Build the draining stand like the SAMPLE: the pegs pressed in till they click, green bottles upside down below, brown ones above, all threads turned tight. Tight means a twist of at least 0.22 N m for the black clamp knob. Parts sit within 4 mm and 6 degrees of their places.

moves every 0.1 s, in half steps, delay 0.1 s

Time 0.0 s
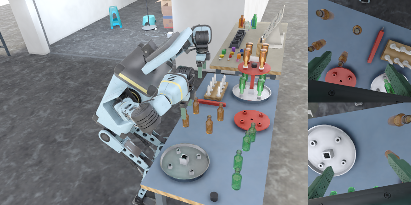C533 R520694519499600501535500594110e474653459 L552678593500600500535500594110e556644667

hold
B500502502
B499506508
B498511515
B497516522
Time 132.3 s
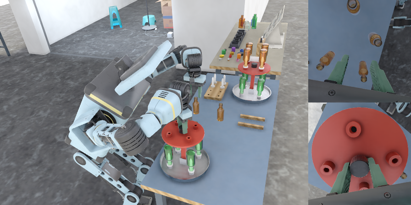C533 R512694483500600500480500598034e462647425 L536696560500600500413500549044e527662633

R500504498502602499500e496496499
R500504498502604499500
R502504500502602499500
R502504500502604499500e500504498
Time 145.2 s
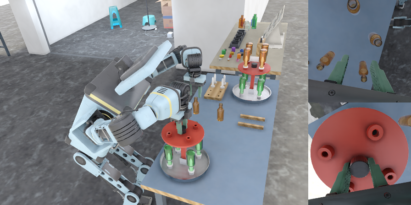C533 R511695483500600500567500574035e458640427 L536696560500600500413500549044e527662633

R500500498500604498500
R502500499502608499500
R502500500500592498510
R500500502500516500509e511524488
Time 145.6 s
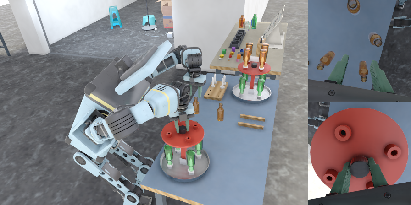C533 R511695483500600500600500502035e456634429 L536696560500600500413500549044e527662633

R500500500500434500500
R500500498500398500500
R500500500500390500500
R500500500500390500500e513528491
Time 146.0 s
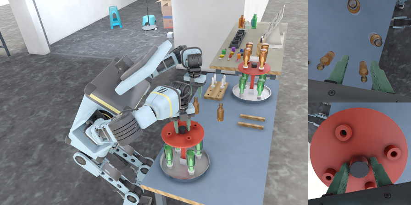C533 R511695483500600500596500528044e459640427 L537696560500600500413500549044e527662633

R500500500500392500500
R500500500498392500500e510522494
R500500500498390501500
R500500500498390501500e510522494
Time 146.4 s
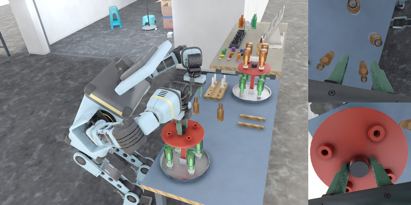C533 R511695483500600500544500590044e461646424 L537696560500600500413500549044e527662633

R500502500500392500500
R500500500500392500500e507520496
R500500500498392501500
R500500500498392501500
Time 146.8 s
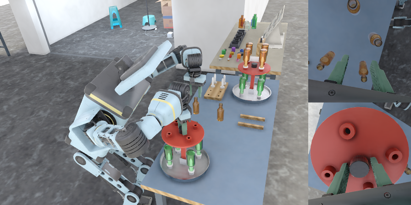C533 R511695483500600500454500589044e464652423 L536696560500600500413500549044e527662633

R500500500500392500500e509520498
R500500498500392500500
R500500500498392500500e508516500
R500502500498392501500
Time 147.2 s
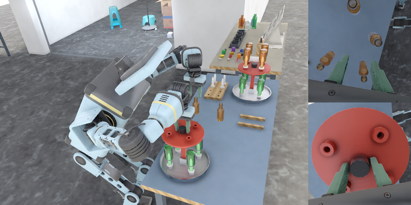C533 R511695483500600500407500536044e465656423 L536696560500600500413500549044e527662633

R500500500498390501500
R500500500500392500500e508520500
R500500500500392500500
R500500500498390500500e506512501
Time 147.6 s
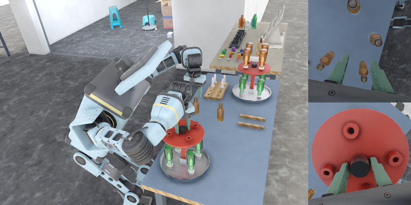C533 R511695483500600500410500456044e467661423 L537696560500600500413500549044e527662633

R500500502498392500500
R500500502500392500500
R500500500500396502500e504508501
R500500498498398501500e496490499
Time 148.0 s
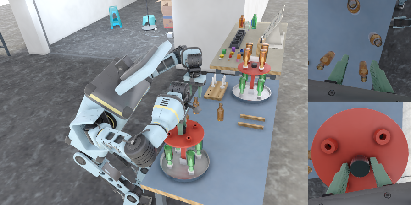C533 R511695483500600500471500404044e469665423 L536696560500600500413500549044e527662633

R500500500498396500500
R500500500500394500500e504510501
R500500500500396500500
R500500500500428500500
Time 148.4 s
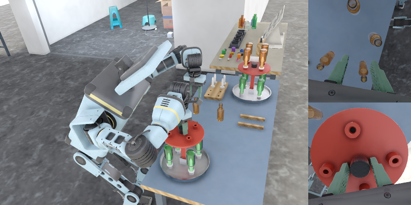C533 R511695483500600500548500412044e469665423 L536696560500600500413500549044e527662633

R500500500500472500500
hold
hold
R500500500500544500485e486468497
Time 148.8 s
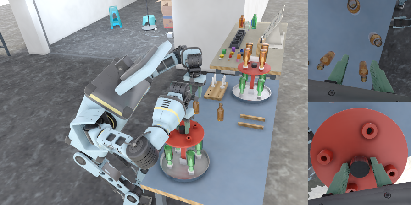C533 R511695483500600500574500432044e470667424 L536696560500600500413500549044e527662633

R500500500500588500500
R498500500500604500500
R500500500502606500500
R500500500502610499500e492486498
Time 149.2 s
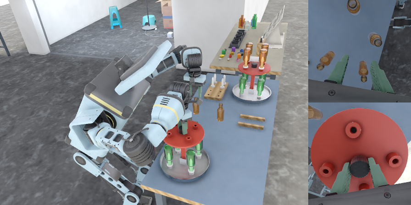C533 R511695483500600500529499404035e468662423 L536696560500600500413500549044e527662633

R500500502502610499493
R500500502502610499500e488480497
R500502502502608499500
R501502502502608499500e490480500
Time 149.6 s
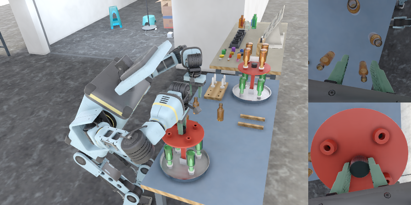C533 R511695482500600499449499414035e466658423 L536696560500600500413500549044e527662633

R501502502502608499500
R501502502502608499500e488480499
R500502500503610497500
R502502500503610497500
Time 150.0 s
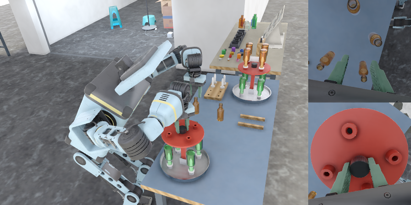C533 R511695483499600499402499479035e465653424 L536696560500600500413500549044e527662633

R502502500500608498500e489478502
R502502500500608498500
R502502500500608498500e487476503
R502502500500608498500
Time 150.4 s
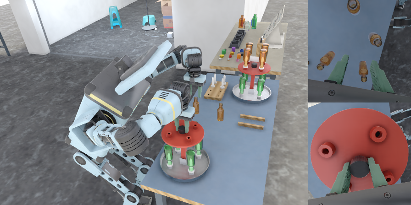C533 R511695483499600500419499558035e462649424 L536696560500600500413500549044e527662633

R502502500500610498500
R502502500500610498500e488474507
R500502500500608498500
R500502500500608498500e487472509
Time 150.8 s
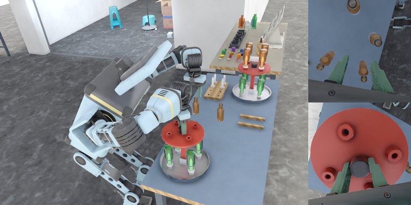C533 R511695483499600500488500599035e460644425 L536696560500600500413500549044e527662633

R500502500500610498500
R502502500500610498500
R502502500500608500500e488472514
R502502500500608500500
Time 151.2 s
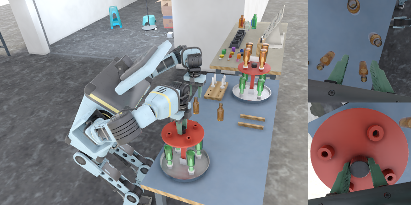C533 R511695483500600500565500576035e458638427 L536696560500600500413500549044e527662633

R500502500500604498500e493490502
R500502500500602498500e499504496
R500502498500600498510
R500502500500540500509e507520489
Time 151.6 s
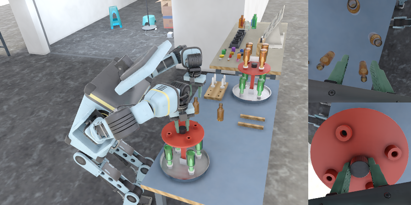C533 R511695483500600500600500507035e456635429 L536696560500600500413500549044e526662633

R500500502500454500500
R502500499500404500500
R500498498500392500500
R500500500500392500500
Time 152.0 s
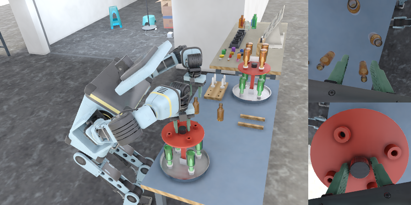C533 R511695483500600500595500532044e459642426 L537696560500600500413500549044e527662633

R500500500500392500500
R500500500498390500500e512522495
R500500500498392501500
R500500500498392501500
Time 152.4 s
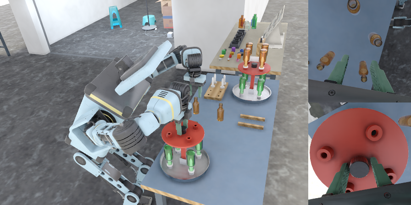C533 R511695483500600500550500586044e461647424 L537696560500600500413500549044e527662633

R500502500500392500500e509522496
R500502500500392500500
R500500500498392501500e509518498
R500500500498392501500
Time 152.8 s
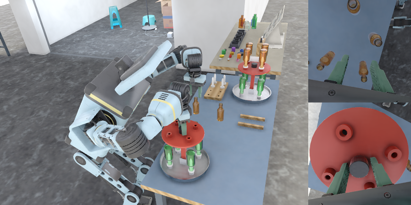C533 R511695483500600500470500596044e464652423 L536696560500600500413500549044e527662633

R500500500500390500500
R500500500500390500500e505516497
R500500498498390500500
R500498500498392500500
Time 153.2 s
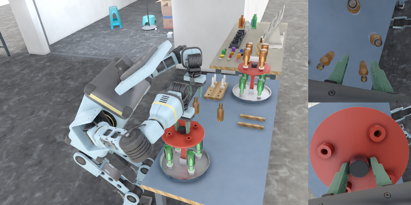C533 R511695483500600500405500533044e466657423 L537696560500600500413500549044e527662633

R500500502498392501500
R500502500498390501500e508514502
R500502500500392500500
R500500500500390500500
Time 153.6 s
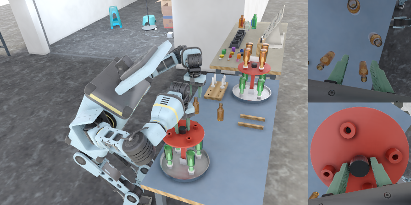C533 R511695483500600500407500463044e468661423 L537696560500600500413500549044e527662633

R500500500498390500500e508516502
R500500500498394500500
R500500500500396502500e500500500
R500500500500396502500e496492499
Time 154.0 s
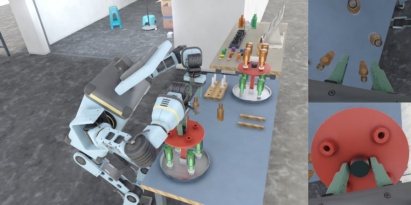C533 R511695483501600500465500406044e469665423 L537696560500600500413500549044e527662633

R500498500498394500500
R500500500498390500500e506512501
R500500500500392500500
R500500500500420500500
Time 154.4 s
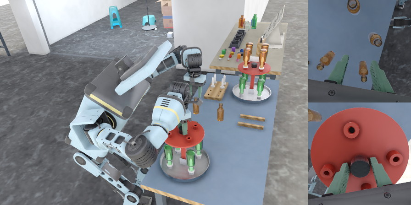C533 R511695483500600500544500410044e469665423 L536696560500600500413500549044e527662633

R500502500500464500500
hold
R500500500500500500500
R500500500500500500485
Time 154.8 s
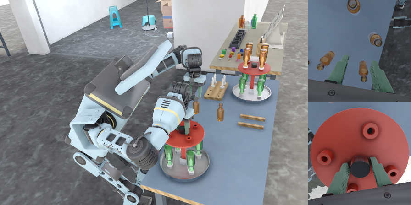C533 R511695483500600500573500431044e470667424 L536696560500600500413500549044e527662633

R500500500500528500500e492480498
R500500500500574500500
R500498498500602500500e490478498
R502498499500608500500
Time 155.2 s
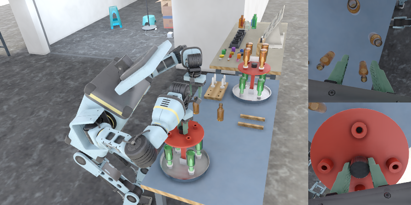C533 R511695483500600500544500410035e469664423 L536696560500600500413500549044e527662633

R502498500500608500493e492478500
R500498500500608498504
R500498500500608498500
R502498500500608498500e493478502
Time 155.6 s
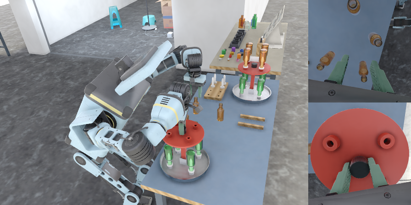C533 R511695483500600500463500407035e467660423 L537696560500600500413500549044e527662633

R502498500500608498500
R500498500502608499500e490480500
R500498500502608499500
R502498500502610499500e488478499
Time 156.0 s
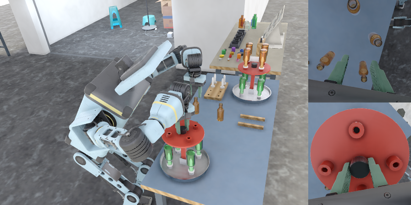C533 R511695482499600500407499463035e466656423 L536696560500600500413500549044e527662633

R502498500501610496500
R502498500501608496500e487478501
R502500500501608496500
R502498500501610496500e487478501
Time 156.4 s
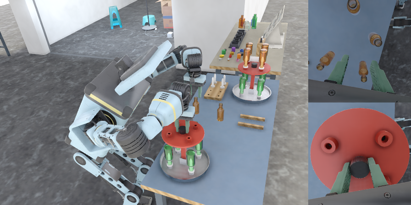C533 R511695482499600500410499543035e464651424 L536696560500600500413500549044e527662633

R502498499501610496500
R500500498501608496500e485474503
R500500498500608498500
R500500500500610498500e488474507
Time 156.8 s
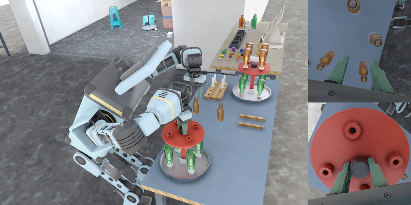C533 R511695482500600501471499596035e461647424 L536696560500600500413500549044e527662633

R500500500499610498500
R500500500500608498500e489472512
R500500500500608500500
R500500500500608500500
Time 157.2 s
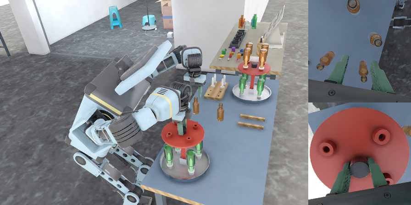C533 R511695482500600500560500580035e458640427 L536696560500600500413500549044e527662633

R500500500500608498500e487472511
R500500500500604498500
R502500500500606498500
R502500500500606498500
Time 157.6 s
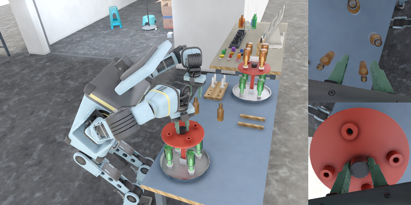C533 R511696482499600500599501512035e456634429 L536696560500600500413500549044e527662633

R502500500500562498510e501506496
R500500500500482498509e522556470
R500500500500426498500e536588461
R500500498500410500500
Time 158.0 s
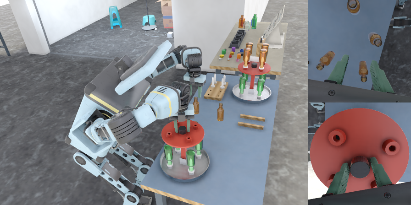C533 R511695483500600500599500513044e460644425 L536696560500600500413500549044e526662633

R500500498500408500500
R500498500500406500500
R500500502498406500500
R500502500498406501500e510516500
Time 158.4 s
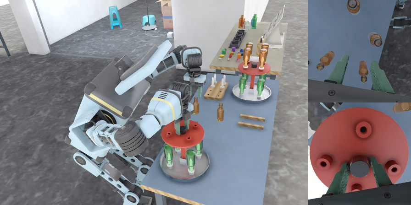C533 R511695483500600500573500568044e462649424 L536696560500600500413500549044e526662633

R500500500500408502500e506508501
R500498500500406500500
R500500500500408500500
R500502500498406501500e507516498
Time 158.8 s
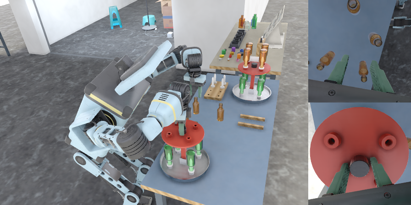C533 R511695483500600500502500600044e464654423 L536696560500600500413500549044e526662633

R500500500498428500500
R500500502500464500500
R500500500
hold
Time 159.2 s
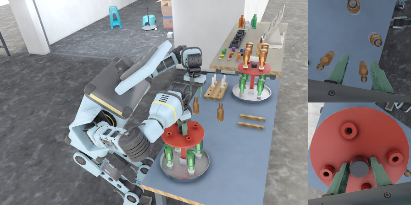C533 R511695483500600500469500595044e465655423 L536696560500600500413500549044e527662633

hold
R500500500500534500485
R500500500500566500500
R500500500500576500500e491480502
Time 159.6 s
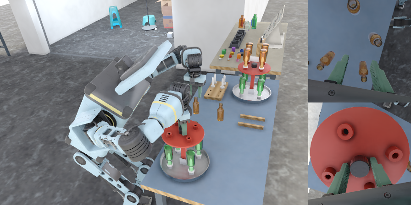C533 R511695483500600500486500599036e465655423 L536696560500600500413500549044e527662633

R500500500500578500500
R500500500500580498500
R498500500500576498492
R498500500500548500504
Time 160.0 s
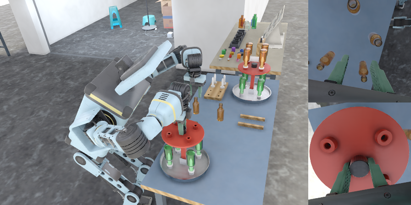C533 R511695483500600500542500591034e463652423 L536696560500600500413500549044e527662633

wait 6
R500500498
hold
hold
R500500498500504500511
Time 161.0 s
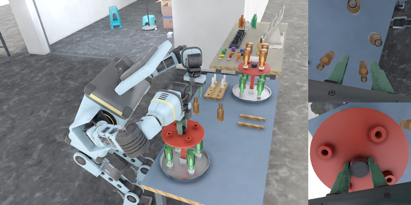C533 R511695483500600500553500585035e463651423 L536696560500600500413500549044e527662633

hold
hold
hold
R500484500
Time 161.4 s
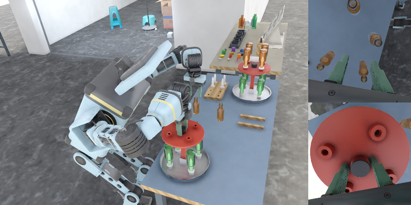C533 R511695482500600500554500584046e463651423 L536696560500600500413500549044e527662633

R500454500e494474509
R498450501
R498472501
hold
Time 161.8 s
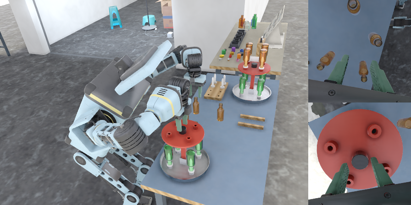C533 R511688482500600500555500584046e462647425 L536696560500600500413500549044e527662633

hold
hold
R500498500 L500496500
R500490500e506506499 L500488500e505508495
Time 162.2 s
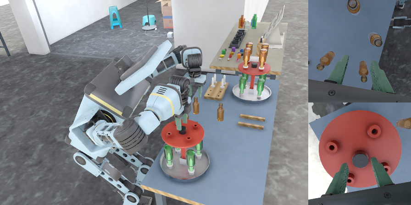C533 R511687482500600500555500584046e462647425 L537696560500600500413500549044e526662633

R500476500e511506498 L500478500e508506494
R500466500e513496499 L500468500e504494493
R500458502e508484502 L500458500e502482492
R500452502500500498500e507480504 L498450500500500498500e502478490
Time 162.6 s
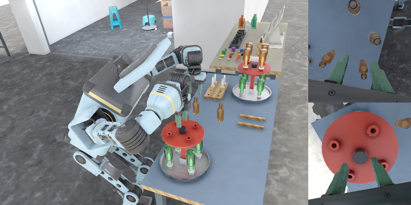C533 R511682482500600500555500584046e464647425 L537691560500600500413500549044e527662632

R500448500e507478506 L500446500e500472492
R500458498e503476505 L500456500e499472496
R500466500e501476504 L500466500e499476498
R500468500498500500500e501476504 L500470500e498476500
